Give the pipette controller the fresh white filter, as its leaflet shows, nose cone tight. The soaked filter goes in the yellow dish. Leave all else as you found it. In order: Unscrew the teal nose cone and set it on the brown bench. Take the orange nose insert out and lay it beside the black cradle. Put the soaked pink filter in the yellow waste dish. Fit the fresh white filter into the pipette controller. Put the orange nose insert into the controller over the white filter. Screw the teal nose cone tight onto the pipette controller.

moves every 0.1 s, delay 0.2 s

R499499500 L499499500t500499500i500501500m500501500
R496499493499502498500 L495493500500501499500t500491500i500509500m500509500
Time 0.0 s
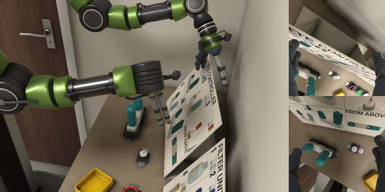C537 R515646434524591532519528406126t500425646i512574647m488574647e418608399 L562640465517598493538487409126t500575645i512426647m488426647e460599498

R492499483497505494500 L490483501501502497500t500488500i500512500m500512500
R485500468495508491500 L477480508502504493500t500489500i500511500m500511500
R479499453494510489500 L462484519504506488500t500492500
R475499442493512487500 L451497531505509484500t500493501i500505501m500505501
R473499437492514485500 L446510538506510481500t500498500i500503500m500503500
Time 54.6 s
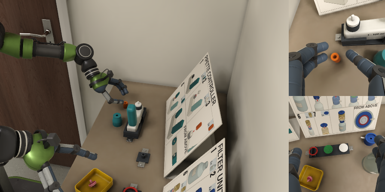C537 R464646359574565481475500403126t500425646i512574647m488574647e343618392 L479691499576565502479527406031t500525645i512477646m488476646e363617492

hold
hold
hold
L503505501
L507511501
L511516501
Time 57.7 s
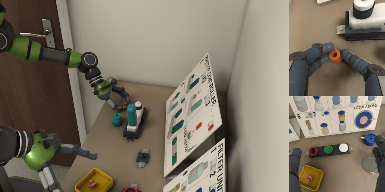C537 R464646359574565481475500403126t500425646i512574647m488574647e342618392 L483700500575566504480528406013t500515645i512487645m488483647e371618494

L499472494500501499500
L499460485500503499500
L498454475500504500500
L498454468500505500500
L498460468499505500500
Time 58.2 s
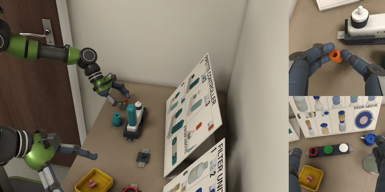C537 R464646359574565481475500403126t500425646i512574647m488574647e342618392 L483691498575566503479528406012t500515645i512488645m488484646e366617493

L498467474499505500500
L499477483
L499487491
L499494496500501499500
hold
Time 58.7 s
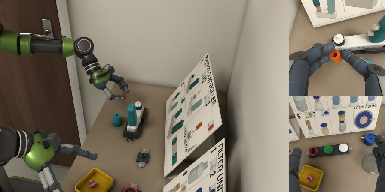C537 R464646359574565481475500403126t500425646i512574647m488574647e343618392 L482677487575566498473528408012t500515645i512488645m488484646e362617494

hold
hold
L511499500
L523499499
L536500498
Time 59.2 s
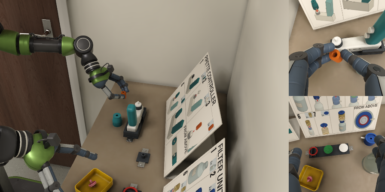C537 R464646359574565481475500403126t500425646i512574647m488574647e342618392 L482676486575566497472528408012t500515645i512488645m488484646e361617494

L540503498
L531509498
L518515499
L505518499
L500516500t500498500m500504499
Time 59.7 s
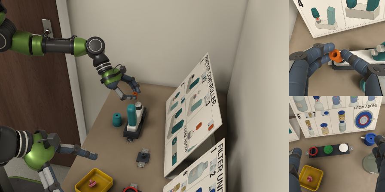C537 R465646359574565481475500403126t500425646i512574647m488574647e343618392 L495677486576565497473528408012t500515645i512488645m488484646e374618496

L499511500t500499500m500501500
Lt500501500i500499500m500499500
Lt500502500i500497500m500498500
Lt500503500i500496500m500497500
Lt500504500i500495500m500496500
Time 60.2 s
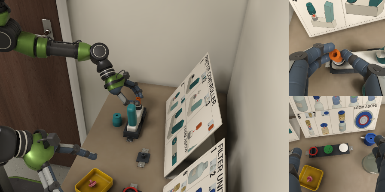C537 R464646359574565481475500403126t500425646i512574647m488574647e342618392 L497683485576565497473528408014t500516645i512487645m488482647e377618496

Lt500505500i500493501
Lt500505500i500494501
hold
Lm500499500
hold
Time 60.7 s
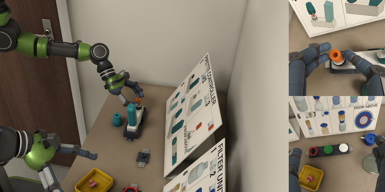C537 R464646359574565481475500403126t500425646i512574647m488574647e342618392 L497684485576565497473528408025t500521645i512480646m488478647e377618496

hold
L495490500t500509501i500491501m500491500
L492482500500500501500t500513500i500486500m500487499
L489476500499498505500t500511500i500488500m500489500
L487476498499496510500m500494500
L484483494498494515500
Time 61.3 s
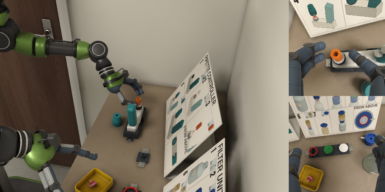C537 R464646359574565481475500403126t500425646i512574647m488574647e342618392 L495680485575566497472528408046t500532646i512469647m488469647e375618496

L482493491498493518500
L482502488497493520500
L482507487497492522500
L482510487497492523500
L483512487497492524500
